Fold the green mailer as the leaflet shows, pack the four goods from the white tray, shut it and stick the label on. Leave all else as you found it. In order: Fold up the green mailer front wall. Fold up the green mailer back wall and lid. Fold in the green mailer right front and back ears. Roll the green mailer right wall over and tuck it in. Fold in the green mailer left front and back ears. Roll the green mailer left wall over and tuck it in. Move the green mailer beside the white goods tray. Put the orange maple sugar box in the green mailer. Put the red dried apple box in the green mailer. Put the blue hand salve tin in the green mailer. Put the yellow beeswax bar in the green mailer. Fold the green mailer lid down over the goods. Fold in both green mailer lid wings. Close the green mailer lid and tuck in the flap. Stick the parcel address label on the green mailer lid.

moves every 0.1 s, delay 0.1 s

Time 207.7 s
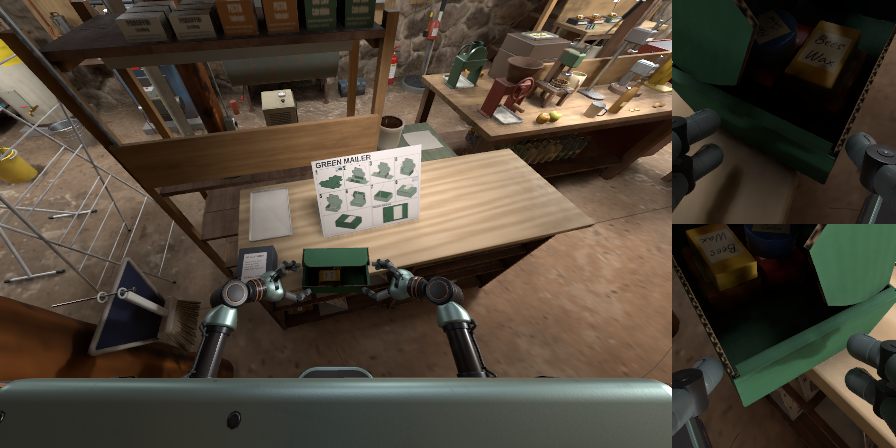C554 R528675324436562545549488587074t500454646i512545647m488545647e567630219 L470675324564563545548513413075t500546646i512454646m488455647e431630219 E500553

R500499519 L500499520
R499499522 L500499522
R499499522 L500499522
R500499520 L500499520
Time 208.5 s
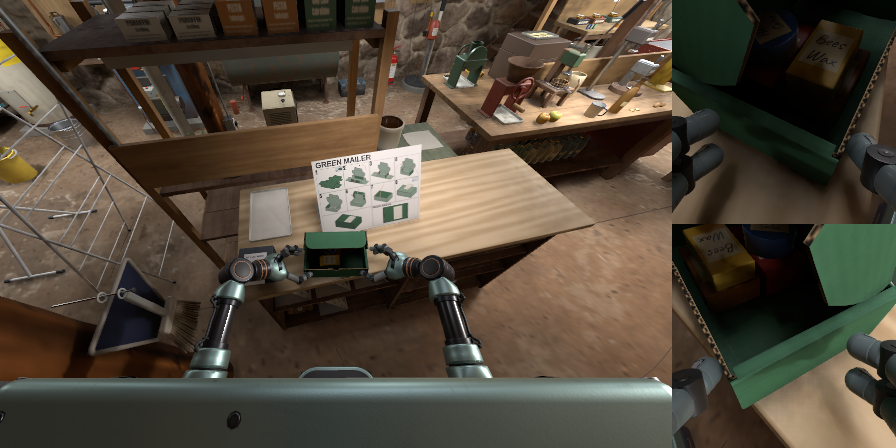C554 R528675339436562544548488587074t500454646i512545647m488545647e565632234 L471676339564563545548512413075t500547646i512454646m488455647e432632233 E500553

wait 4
R500500500 L500500500
hold
hold
hold
R504495495501497499500i500492500m500492500 L496495495501503500500t500501500i500509500m500508500
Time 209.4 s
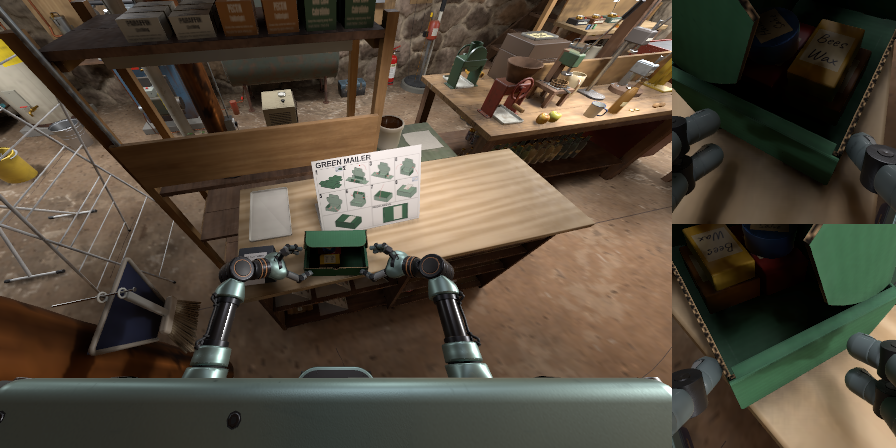C554 R528676340436562544548488587074t500454646i512545647m488545647e565632235 L470676340564563545548513413075t500546646i512454646m488455647e432632234 E500553

R507490492503494499500i500488500m500488500 L492490492502506500500i500512500m500512500
R510484495504489499500i500488500m500488500 L488484495504510501500i500512500m500512500
R512479502505486500500i500488500m500488500 L487479501505514501500i500512500m500512500
R512476510506484499500i500488500m500488500 L489476509506516501500i500512500m500512500
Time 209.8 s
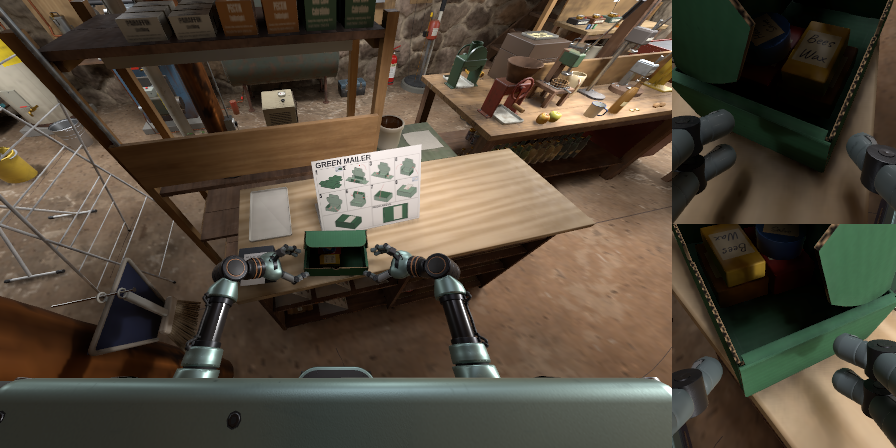C554 R531672338433562541541485590065t500454646i512535647m488535647e570631235 L467672338567562541541515410065t500547646i512464646m488465647e427631234 E500553

R510477515506483499500t500505500i500498500m500498500 L491476515506517501500t500496500i500501500m500501500
R506477517506483499500t500503500i500497500m500497500 L494477517506517501500t500490499i500502499m500502499
R502478516506484500500t500511500i500497500m500497500 L498479516506517501500t500493500i500504500m500503500
R499480514507484499500t500512500 L501480515506517501500t500488500i500505500
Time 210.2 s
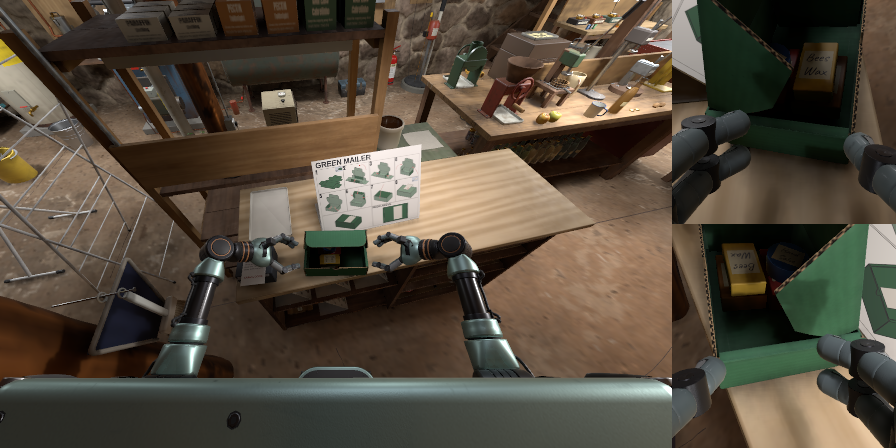C554 R534663343425560529519477595054t500457646i512528647m488528647e577629246 L464663343574560530519524405055t500543645i512471646m488472646e420629245 E500553

R497483513506483499500t500512500m500497500 L502483514506516501500t500488500
R495485512506484499500t500512500 L504485512506516501500t500488500
R494486512506484499500t500504499i500496499m500496499 L506487511506516501500t500498500i500503500m500503500
R493489509506484499500t500503500i500499500m500499500 L507489509506516501500t500495499i500506499m500507499
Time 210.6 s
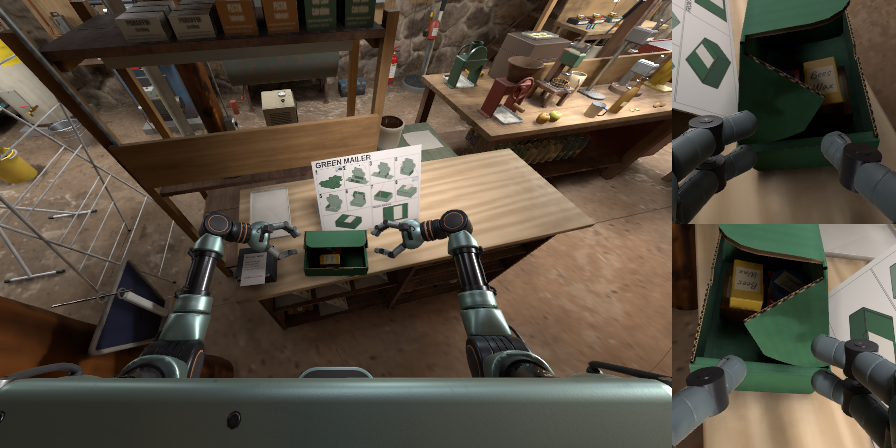C554 R533656349420558516496468595037t500470646i512524647m488524647e576626260 L465656349579559517496532405037t500530645i512476646m488476647e421626259 E500553

R492491507506484499500t500503499i500498499m500498499 L508490507506516501500t500499500i500500501m500501500
R490493504506485499500t500508498i500495499m500495499 L509492505506514501500t500493499i500502499m500503499
R489495502505488499500t500501500i500499500m500499500 L511495502504512501500t500498500i500497500m500497500
R488497499t500500501i500502501m500502501 L512498499502507500500i500498500
